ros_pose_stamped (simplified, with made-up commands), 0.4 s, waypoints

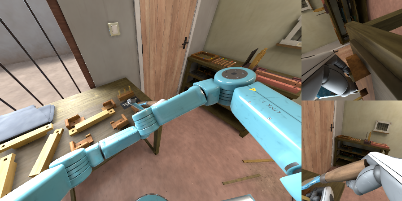R 495 -92 188, 57 10 -82, 41 -89 18, 0, tips 15 46 120, 21 54 123, 5 53 123. L 613 -19 51, 79 46 -41, -50 87 -1, 2, tips 14 -35 124, 16 -59 125, 7 -45 62. Base. Head -9 43. Camera 147 -12 575, 72 -11 -68, -15 -99 0
right_pose: {position: {x: 0.4954, y: -0.0915, z: 0.1875}, orientation: {x: 0.924, y: 0.230, z: 0.303, w: 0.019}}
right_gripper: {position: 0.0000}
right_thumb: {thumb_x: 0.0152, thumb_y: 0.0458, thumb_z: 0.1204}
right_index: {index_x: 0.0206, index_y: 0.0542, index_z: 0.1234}
right_middle: {middle_x: 0.0047, middle_y: 0.0528, middle_z: 0.1230}
left_pose: {position: {x: 0.6126, y: -0.0190, z: 0.0508}, orientation: {x: -0.219, y: 0.810, z: 0.139, w: 0.526}}
left_gripper: {position: 0.0021}
left_thumb: {thumb_x: 0.0141, thumb_y: -0.0348, thumb_z: 0.1239}
left_index: {index_x: 0.0158, index_y: -0.0586, index_z: 0.1251}
left_middle: {middle_x: 0.0067, middle_y: -0.0452, middle_z: 0.0624}
base: {forward: 0.0000, left: 0.0000, turn_left: 0.000}
head: {pan: -0.151, tilt: 0.749}

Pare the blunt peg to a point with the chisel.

right_pose: {position: {x: 0.4962, y: -0.0915, z: 0.1870}, orientation: {x: 0.925, y: 0.230, z: 0.303, w: 0.019}}
right_thumb: {thumb_x: 0.0170, thumb_y: 0.0566, thumb_z: 0.1165}
right_index: {index_x: 0.0197, index_y: 0.0444, index_z: 0.1194}
right_middle: {middle_x: 0.0047, middle_y: 0.0511, middle_z: 0.1224}
left_pose: {position: {x: 0.5993, y: -0.0275, z: 0.0696}, orientation: {x: -0.210, y: 0.787, z: 0.152, w: 0.560}}
left_gripper: {position: 0.0295}
left_thumb: {thumb_x: 0.0150, thumb_y: -0.0173, thumb_z: 0.1239}
left_index: {index_x: 0.0153, index_y: -0.0797, index_z: 0.1251}
left_middle: {middle_x: 0.0067, middle_y: -0.0421, middle_z: 0.0698}
base: {forward: 0.0001, left: 0.0000, turn_left: 0.000}
